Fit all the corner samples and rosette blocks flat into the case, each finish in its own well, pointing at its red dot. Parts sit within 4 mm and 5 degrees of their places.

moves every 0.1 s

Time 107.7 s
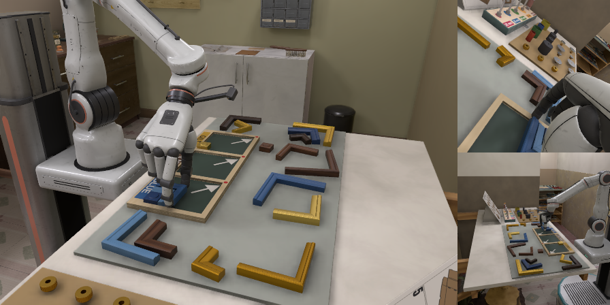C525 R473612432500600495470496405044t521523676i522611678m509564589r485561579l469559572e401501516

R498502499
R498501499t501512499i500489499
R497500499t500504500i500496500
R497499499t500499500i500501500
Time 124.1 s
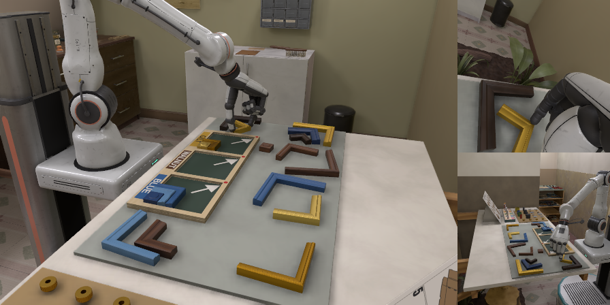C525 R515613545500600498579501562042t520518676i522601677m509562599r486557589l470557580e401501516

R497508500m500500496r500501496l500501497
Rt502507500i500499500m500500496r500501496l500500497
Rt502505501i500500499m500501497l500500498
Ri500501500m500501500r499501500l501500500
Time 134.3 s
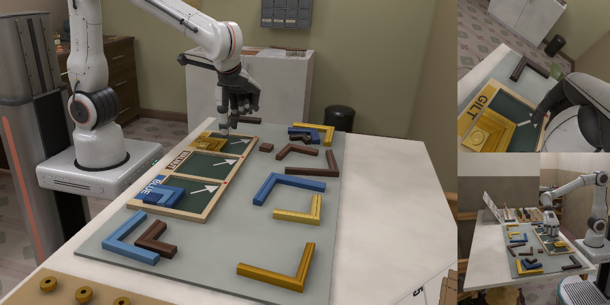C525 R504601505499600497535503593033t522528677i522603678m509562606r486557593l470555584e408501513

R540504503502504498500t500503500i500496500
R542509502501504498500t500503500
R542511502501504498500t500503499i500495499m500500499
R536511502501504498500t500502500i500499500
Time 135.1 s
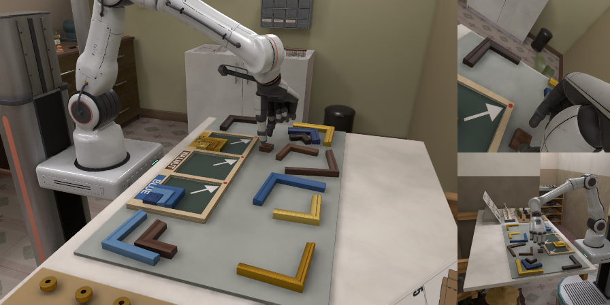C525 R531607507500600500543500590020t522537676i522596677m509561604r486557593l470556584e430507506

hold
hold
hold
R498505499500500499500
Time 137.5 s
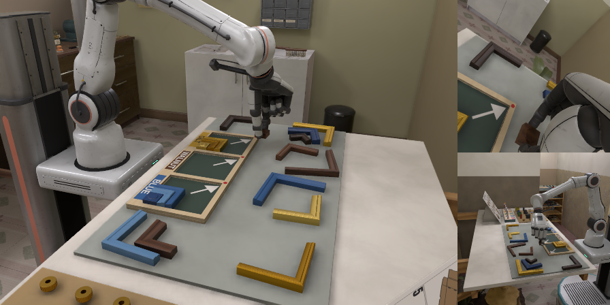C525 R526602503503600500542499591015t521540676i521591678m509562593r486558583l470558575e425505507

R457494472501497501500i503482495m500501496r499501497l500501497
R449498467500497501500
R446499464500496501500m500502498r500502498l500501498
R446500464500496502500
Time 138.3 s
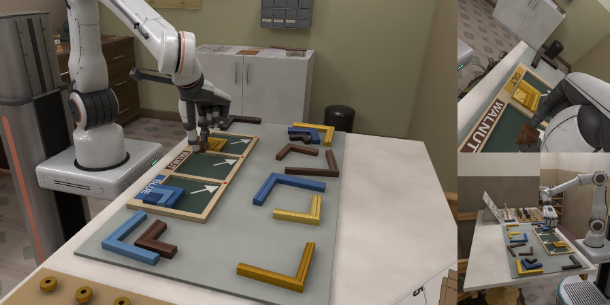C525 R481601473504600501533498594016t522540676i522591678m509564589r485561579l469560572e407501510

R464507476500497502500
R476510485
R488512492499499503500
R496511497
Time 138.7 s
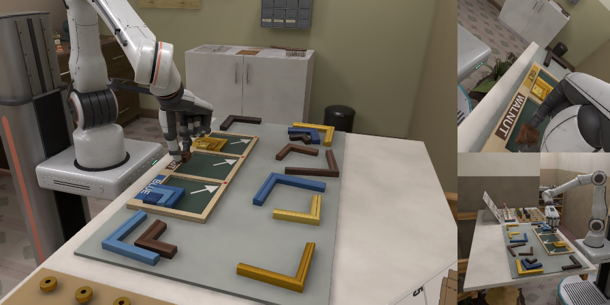C525 R472605467503600501531498595016t522540676i522591678m509564589r485561579l469560572e406501509

R499508500
R499503500
R499501500
hold
hold
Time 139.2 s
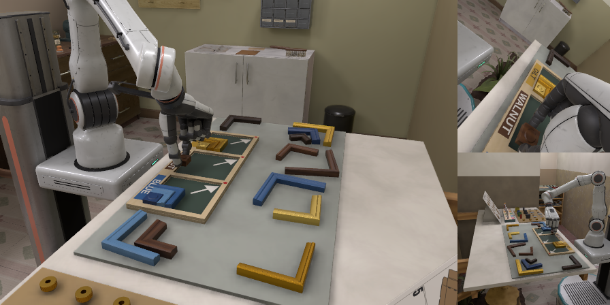C525 R472607467502600500531499595016t522540676i522591678m509564589r485561579l469560572e407501508

hold
R500504501498499501500
R500508501496499501500
R500510501496500501500
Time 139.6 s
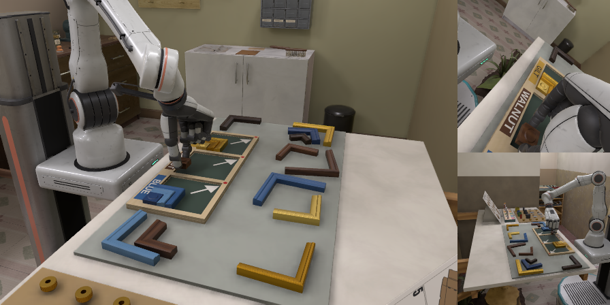C525 R472609467500600497530503595016t522540676i522591678m509564589r485561579l469560572e407501508

R500510501497500500500
R500507501498500500500
R500504501
R499501500
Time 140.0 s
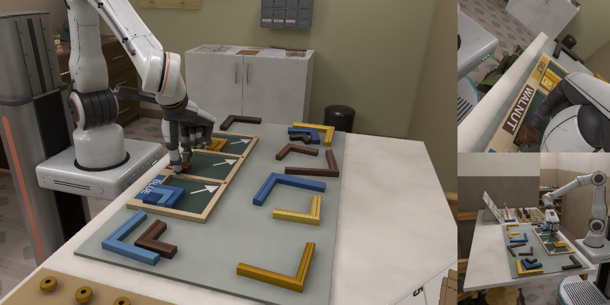C525 R472612467500600494530505595016t522540676i522591678m509564589r485561579l469560572e407501508

R497500499t501514497i502487497
R497500498t500505499i500495499
R497500498t500499500i500501500
R498500499499500500500t500498500
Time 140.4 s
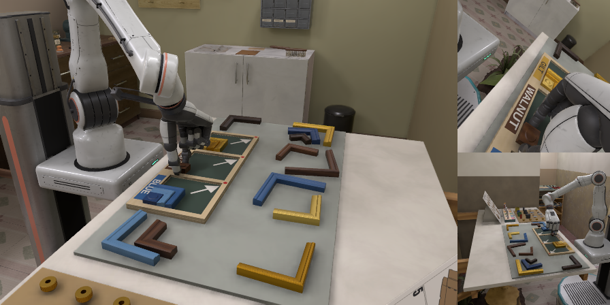C525 R471612467500600494530505595018t521540676i521594679m509564589r485561579l469560572e407501508

R499500500498500501500t500497500i500500499
Rt500497500i500501499
Rt500496500i500503500
Rt500498500
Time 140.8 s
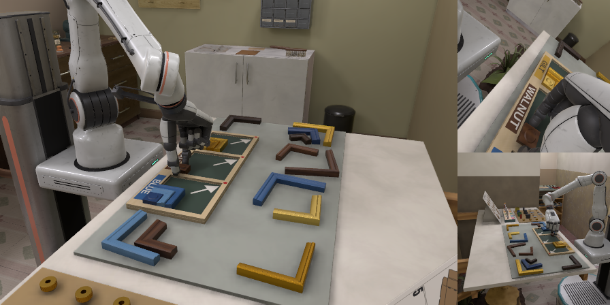C525 R471613467499600493530507595023t521536676i521596678m509564589r485561579l469560572e406501509

hold
R500499500i500501500m500498507r500498506l501498505
R499497500t500499500m500499508r501498505l500498504
R499494499m500500508r501497509l500497508
R499488499m500500504r501500506l500499505
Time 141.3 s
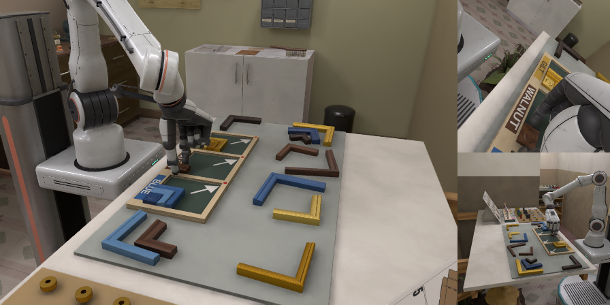C525 R471611467499600493530507595024t521535676i521598678m509562597r486559585l469557577e406501509

R500481500t500497501i500503500m500500503r499500505l500501504
R501477499500501500500t500492501i500508500m500500503r499500503l501500502
R505476497500503500500t500487500i500513500m500500503r499500503l501500502
R513481490500508500500t501483500i500516500m500500503r500500502
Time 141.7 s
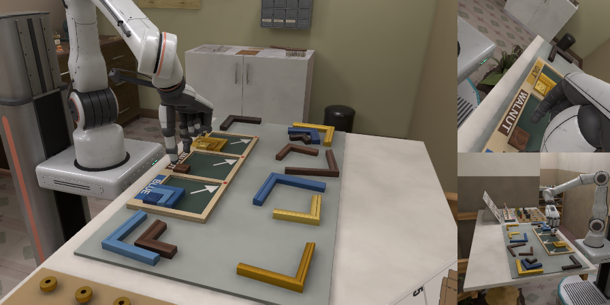C525 R471603466500600493532507595032t521530677i522604678m509562600r486558591l469557582e404501512

R521489485501513500500t500482500i500517500m500500505r500499502l501499502
R528495479501517500500t500482500i500517500
R533498475501520500500t500485500i500514500
R536500474501522499500
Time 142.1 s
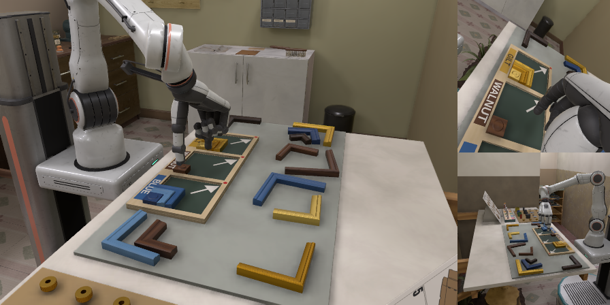C525 R483598457497600495554506584068t521505677i521628678m509562606r486557593l470556584e409502506

R536501473500522498500
R536500473499522498500
R536500474499523498500
R536500474499523497500
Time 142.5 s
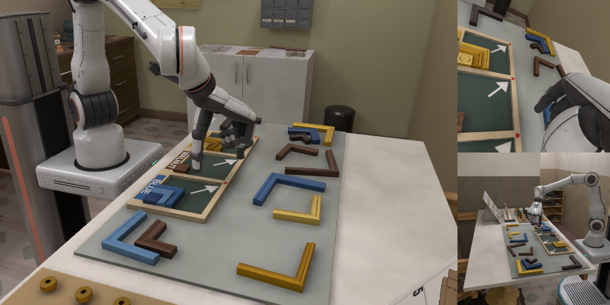C525 R498599447496600497577505564074t521501677i521631678m509562606r486557593l470556584e415504498

R536500474499522497500
R536500473499522497500
R536501473499522497500
R535503474498522497500
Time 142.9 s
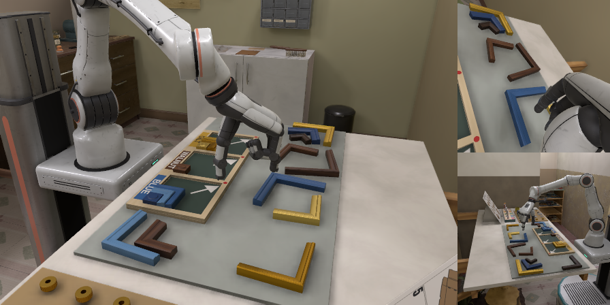C525 R516599434497600500595503531074t521501677i521631678m509562606r486557593l470556584e421507493

R535506474498522497500
R535510474498523497500
R535514475498522497500
R531514478498519497500
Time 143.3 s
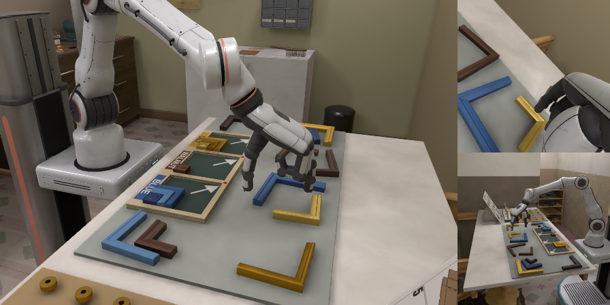C525 R531603422498600501600502497074t521501677i521631678m509562606r486557593l470556584e429510488

R524512483498515497500
R514507490498510498500
R507503495498505499500
hold
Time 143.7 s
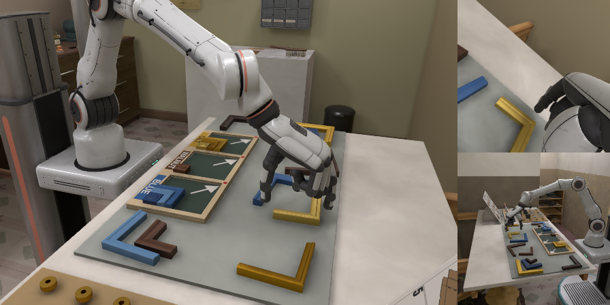C525 R539607417500600501598501482074t521501677i521631678m509562606r486557593l470556584e433513485

hold
R499500501499500499500
hold
hold
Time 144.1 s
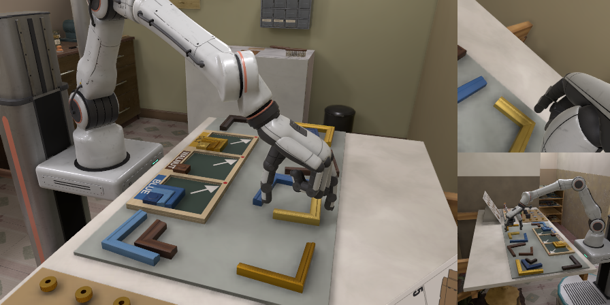C525 R539607417501600499598499481074t521501677i521631678m509562606r486557593l470556584e433513486

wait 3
R499499501
hold
hold
R499503501
R499508501
R499512501501501500500
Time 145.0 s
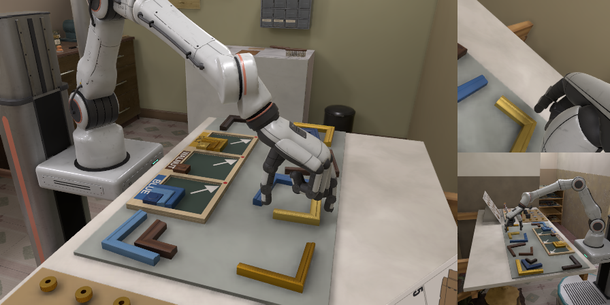C525 R539608417501600499598499481074t521501677i521631678m509562606r486557593l470556584e433513485

R499512501
R498510501500500499500
R499507501t500501500i500499500
R499504500t500507500i500493500
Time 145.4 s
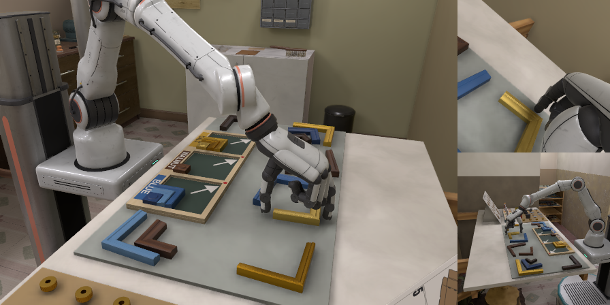C525 R539614417501600500598499481074t521501677i521631678m509562606r486557593l470556584e434514485

R499502501t500499500i500501500
R499500501t500505500i500496500m500500498r500500499l500500499
Rt500500499i500499500m500499500r500500501l500500501
Rt500506500
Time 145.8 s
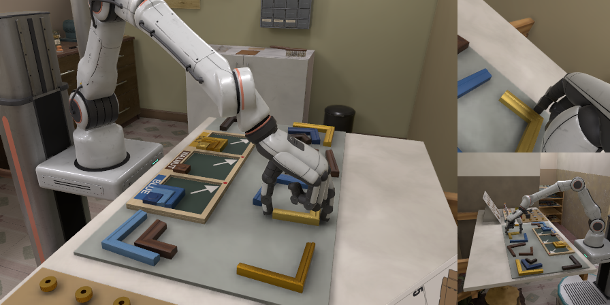C525 R539615417501600500598499481067t522506677i521626678m509562605r486557594l469556584e434514484

Rt500504500i500497500m500500501r500500501
Rt500505500
R499498500t500501500i500501500
R499495500t500507500i500494500m500500498r500500498l501500498
R500489500t500514500i500486500m500499495r500500496l501501496
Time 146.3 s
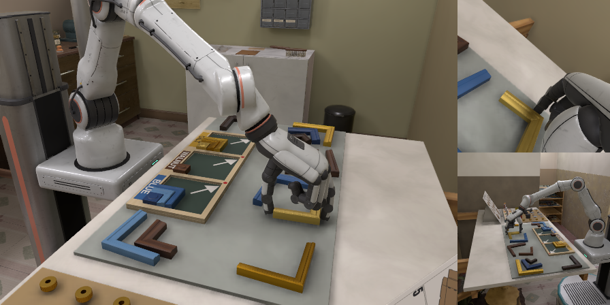C525 R539614417501600500598499481064t522509677i521626678m509562605r486557594l469556585e434514485

R500479501t501518500i501482500r500500496
R499472502m500500495r500500496l501501496
R497469505500498500500t501519499i502481499m500500495r500500496l501501497
R494474513500494500500i501481500r500501496l501501497
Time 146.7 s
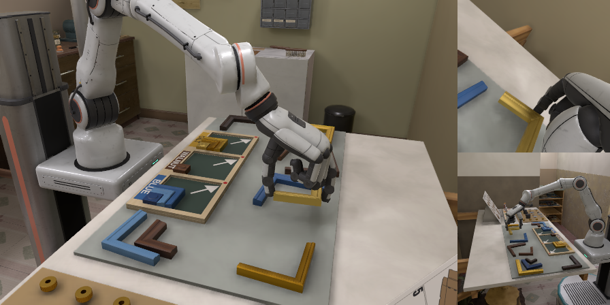C525 R538602419502600500599498483062t521510677i522624678m509561598r486557588l470557579e431512487

R489484525500487500500m500500496r500501496l500501497
R484492538500481501500m500500496r500501496l500501497
R480497550501476501500
R477499557501473500500m500500496r500501496l500501497
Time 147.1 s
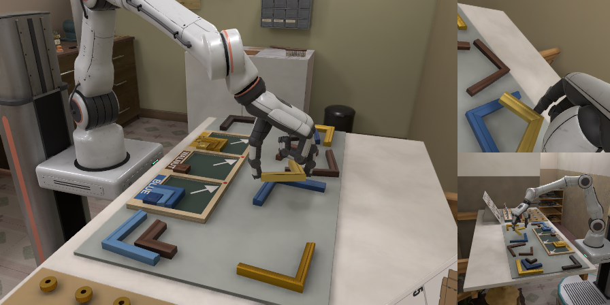C525 R532599434501600499600499509062t521510677i521625678m509561593r486558584l469558576e425507493

R476499559501471500500
R476499559502471501500m500501497r500501497l500501497
R476499558502472502500
R476500558502472501500m500502499r499502498
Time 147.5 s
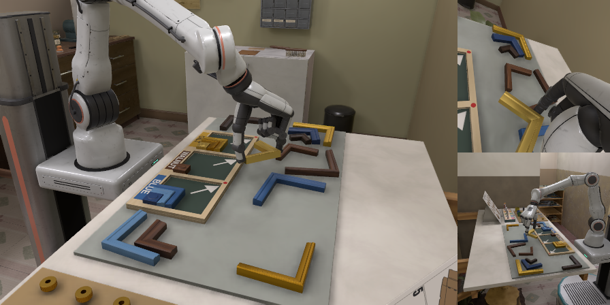C525 R521599462502600498584500554062t521510677i521625678m509562590r486559580l469560572e418504501

R476500559502471501500
R476500559502471502500
R476499559502471502500
R477500556502472502500
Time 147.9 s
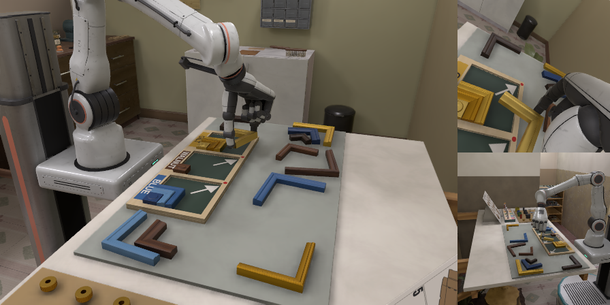C525 R511599488502600498553500585063t521510677i521625678m509564589r486561579l469560572e413502508

R477501554502473502500
R480505547502477501500
R486509534502484501500
R491513519502490502500
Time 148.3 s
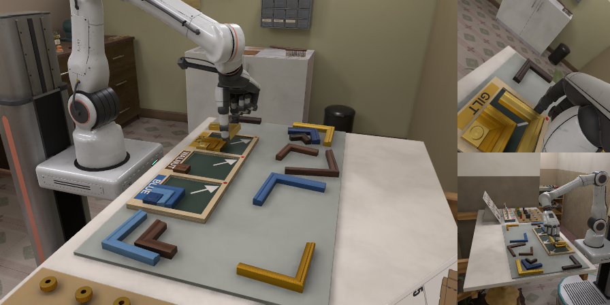C525 R504602506502600499526501597063t521510677i521625678m509564589r486561579l469560572e410501512

R496514508
R498512503
R499507500501500500500
R500503500
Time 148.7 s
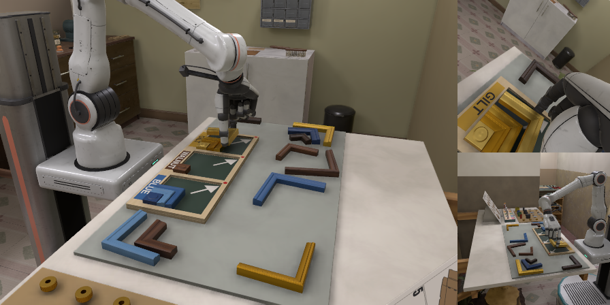C525 R503606507501600500523500597063t521510677i521625678m509564589r486561579l469560572e413502511

hold
R499499500
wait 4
R499500499
hold
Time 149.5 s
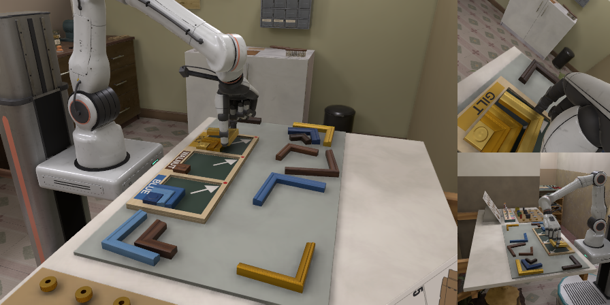C525 R503607507501600500523500597063t521510677i521625678m509564589r486561579l469560572e413502511

hold
hold
R501504499500500503500
R502508499500500506500
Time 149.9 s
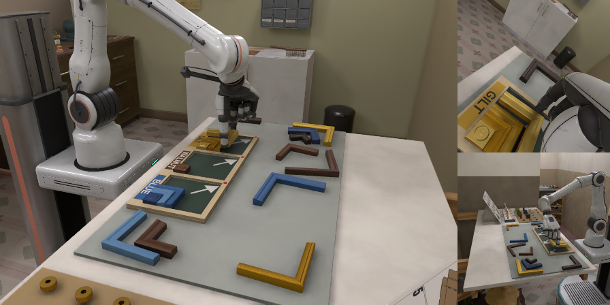C525 R503607507499600500523500597063t521510677i521625678m509564589r486561579l469560572e414502510

R502510499501500506500
R500510499501500504500
R499507500
R499504500
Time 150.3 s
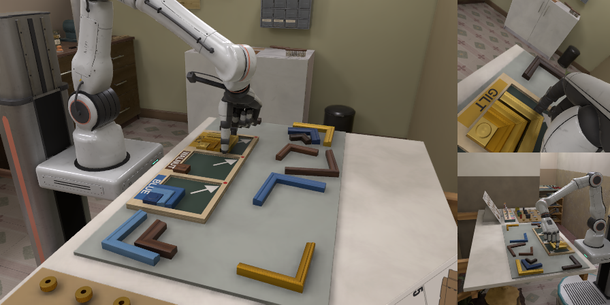C525 R503612507492600501523501597063t521510677i521625678m509564589r486561579l469560572e420503508

R498501499
R497500498t500514500i501485500
R496499498t500505500i500495500
Rt500499500i500501500
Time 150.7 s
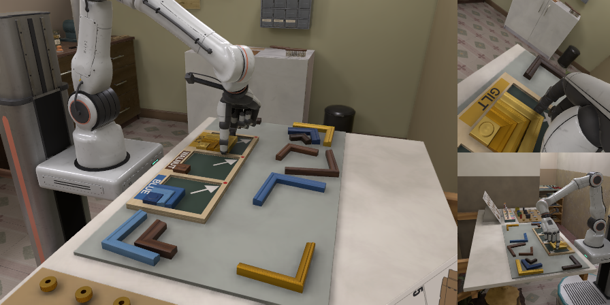C525 R502612506493600501523501597064t521510677i521626678m509564589r486561579l469560572e419503508

R498500500499501500500t500499500i500501500
Rt500498500i500502500
Rt500498500i500502500
Rt500494500i500504500m500499502r500499502l500499502
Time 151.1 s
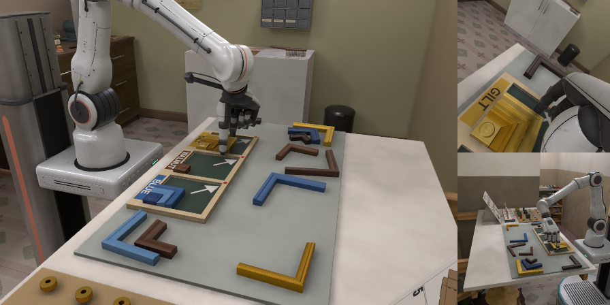C525 R502612506493600500524502597067t521508677i521628678m509564589r486561579l469560572e418503508

Rm500499508r501496504
Ri500501500m500499508r500498509l501497507
Rt500499500m500500509r500499506l502496506
R499497500m500500508r500500504l501498507
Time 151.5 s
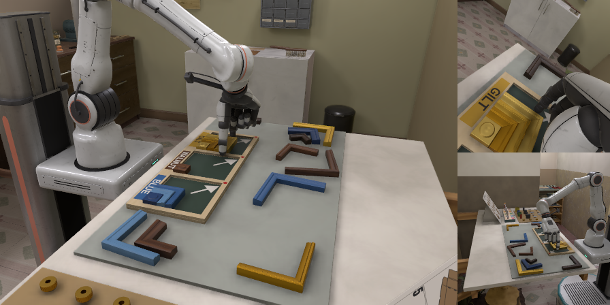C525 R502612506493600500524502597073t521502677i521630678m509562600r486558587l470555579e418503508

R499494500r500500503l501499505
R499487499m500500504r500500503l500501504
R500481499t500502500i500498500r500500505l501500503
R503476501500499500500t500508500i500492500
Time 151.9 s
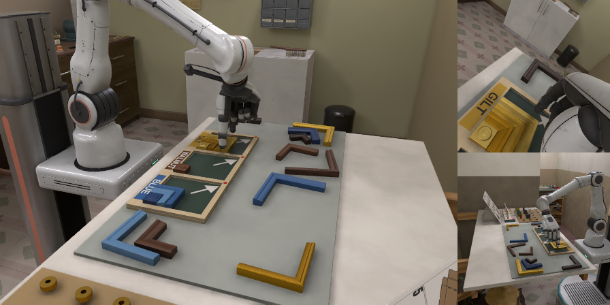C525 R502606506493600500524502597071t521503677i521629678m509562605r486557592l470556584e416503509

R508476503500498500500t500512500i500488500
R521482506500496500500t500511500i500489500
R535488510500493500500t500510500i500488500
R548495514500490499500t500510500i500490500
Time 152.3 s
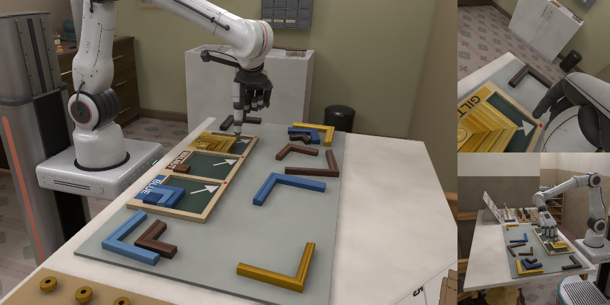C525 R511599509493600499518502598052t521516677i521616678m509562605r486557593l470555585e422504508

R558499517501488498500t500509500i500495500
R561504518501487497500t500502500i500497500
R562507518501487496500t500502500
R558510517501488496500t500502500i500495500
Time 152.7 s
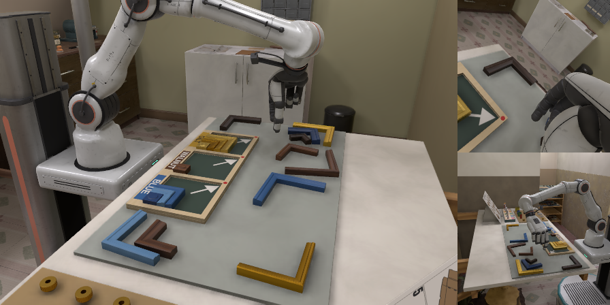C525 R541601518496600499496501600041t521523677i521609678m509562605r486557593l470555585e448515506

R554513515501489496500t500501500i500499500
R548514513501490497500t500501500
R543513512501491497500
R529510509501494497500
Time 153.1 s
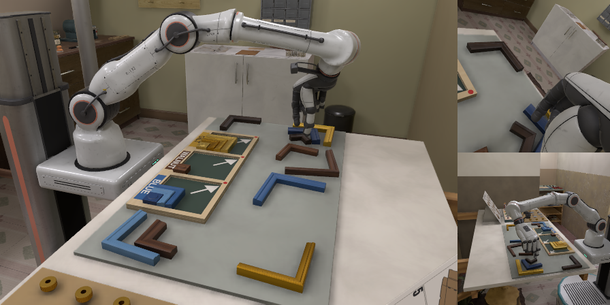C525 R562607524498600500481500598040t521524677i521608678m509562605r486557593l470555585e470535506

R515505504501497497500
R506500500
hold
hold
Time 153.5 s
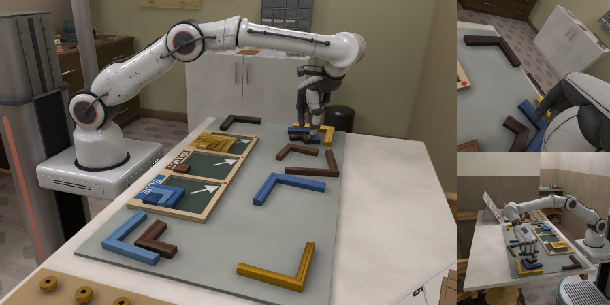C525 R564607525500600500480500598040t521524677i521608678m509562605r486557593l470555585e474540506

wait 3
R499499499
hold
hold
R498504500
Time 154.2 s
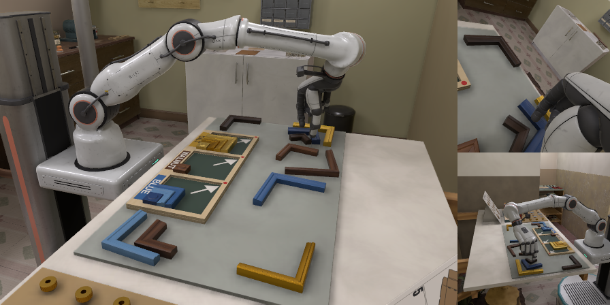C525 R565607524500600500480500598040t521524677i521608678m509562605r486557593l470555585e474540506

R498509500
R498511500
R499511500
R499509500
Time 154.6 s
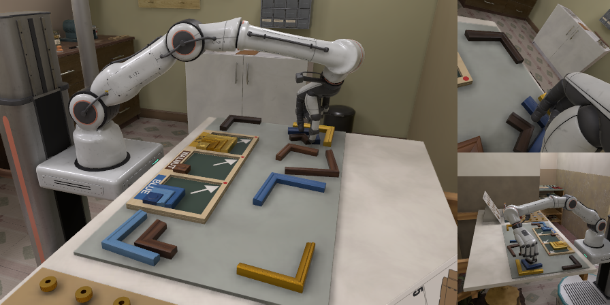C525 R564612525500600500480500598040t521524677i521608678m509562605r486557593l470555585e474540506

R499507500t500504500i500497500
R499504499t500506500i500495500
R498502499i500495500
Rt500505500i500494500
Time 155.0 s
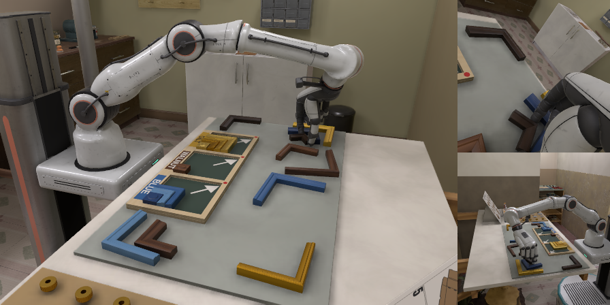C525 R564615525500600500480500598033t521529677i521604678m509562605r486557593l470555585e474541506

Ri500496499
Rt501510498i501490498m500500497r500500497l500501497
Rt502516497i502484497m500499495r500500496l501500496
Rt502518496i502483497r500500496l501500496
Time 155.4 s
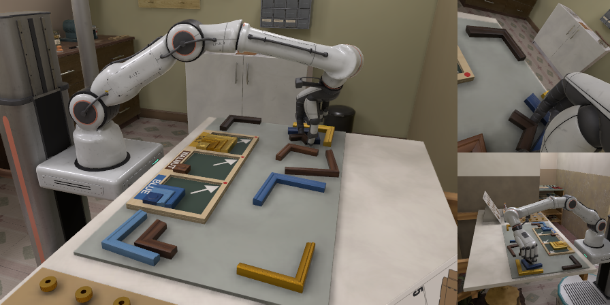C525 R564615525500600500480500598030t521531677i521602678m509562604r486557592l470556583e474540506

R499497500t501518496i502482496m500500495r500500496l501501496
R499493500t501518496i502482496m500500495r500500496l501501496
R499485500r500501496
R499477499m500500496r499501496l500501497
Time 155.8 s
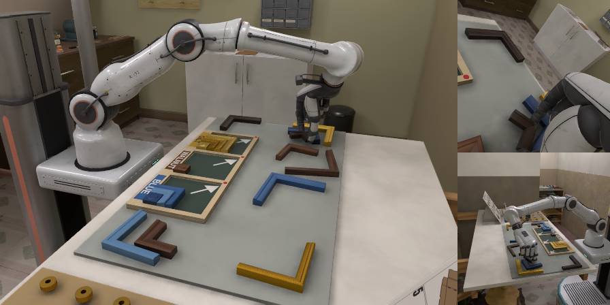C525 R564613525500600500480500598029t522532676i522602678m509562597r486557586l471557578e474540506

R496473497m500500496r499501496l500500497
R491474494500501500500m500500496r499501496l500501497
R480480487500504500500m500501496l500501497
R468487479500506500500
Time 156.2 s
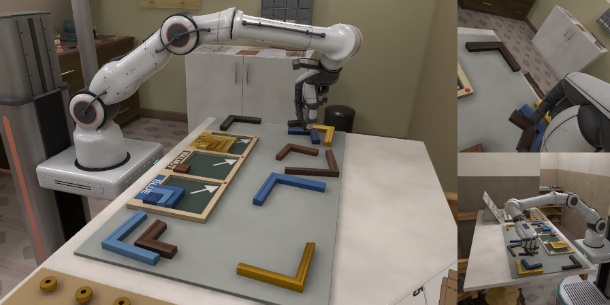C525 R560602522501600500482500598029t522532676i522602678m509562591r486558581l469558574e469533506

R457493472501507500500m500502498r500502498l500501498
R452497468500507501500
R448499465500508501500
R446499464500509501500
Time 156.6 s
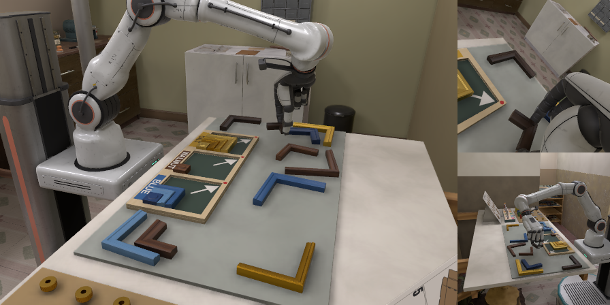C525 R540600508502600501494500600030t522532676i522602678m509564589r486560579l469559572e449516502

R445499463500509501500
R445499463500509501500
R444499463500509502500
R444499463500509502500
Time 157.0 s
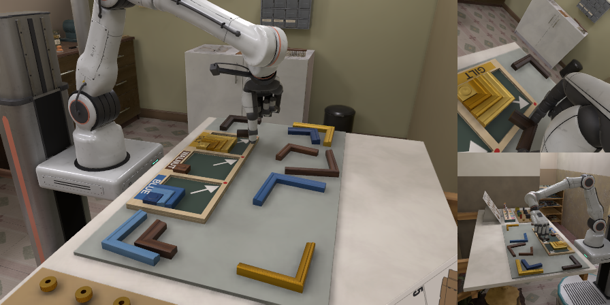C525 R516600492503600501508499600030t522532676i522602678m509564589r486560579l469559572e429507502

R445499463499509502500
R445499464499509502500
R447501465500508502500
R451502467500507502500
